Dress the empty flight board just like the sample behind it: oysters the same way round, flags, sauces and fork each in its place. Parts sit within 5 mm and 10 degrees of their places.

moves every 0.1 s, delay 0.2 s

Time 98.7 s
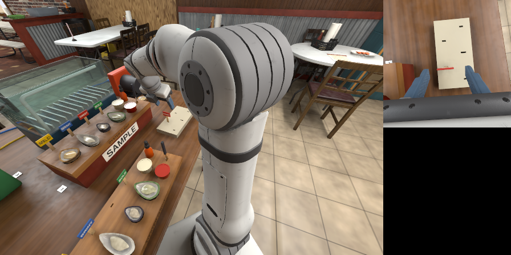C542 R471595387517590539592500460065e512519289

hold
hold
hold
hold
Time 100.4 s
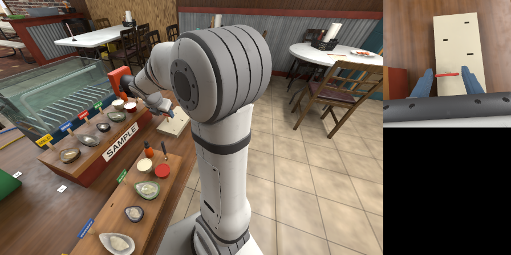C542 R471609390519587546592500461048e509520293

hold
hold
R501499500500500500497
hold
R500500500
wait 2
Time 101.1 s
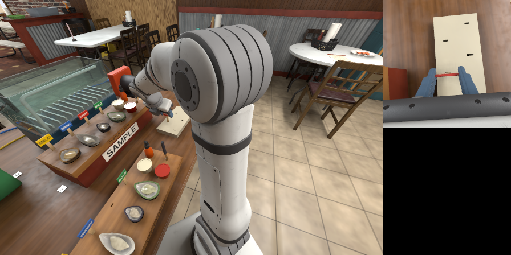C542 R471609390519586546592501461039e509520293

hold
R500493500
R500486500
R500482499
R497482498499498500500
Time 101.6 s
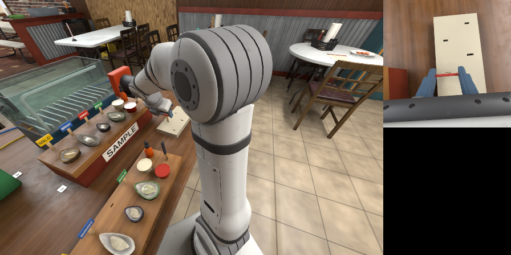C542 R471607390519586546592500461039e509520292

R486483491499492500500
R473485482499484500500
R463490474499477500500
R458494469499473500500
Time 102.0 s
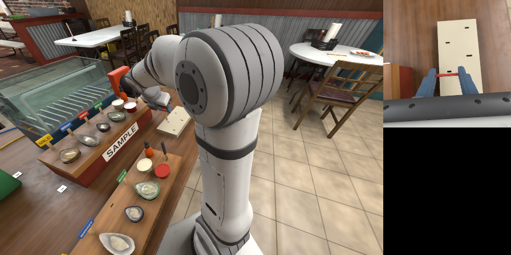C542 R469601388517587547594500465039e511519289

R457495464499471501500
R460496460499471501500
R466496455498471500500
R472497451498471500500
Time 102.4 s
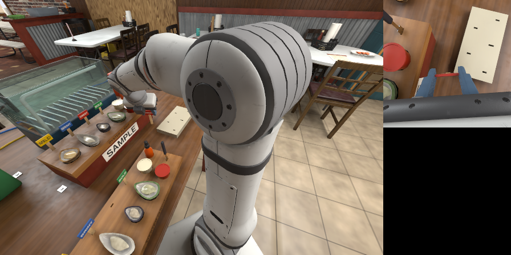C542 R452597376500587549600500501039e514518282

R478496448498473500500
R483497446499474500500
R487498445499475500500
R491497444498476500500
